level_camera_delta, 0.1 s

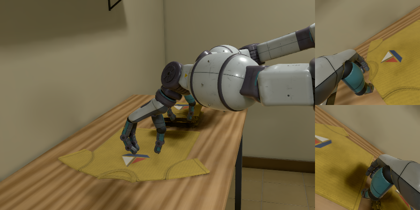R 81 447 1479, 1 100 1, -96 0 29, 50, tips 21 23 153, 30 93 155, 6 93 154. L -52 418 1065, 0 100 0, 97 0 -23, 49, tips 21 -23 153, 30 -93 155, 6 -93 154. Base. Camera 1325, -1 26 97, 100 4 0

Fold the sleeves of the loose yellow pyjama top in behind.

R500510500500500500501t500500500i500500500m500500500 L504522504500503500501t500500500i500500500m499500500 B500500500
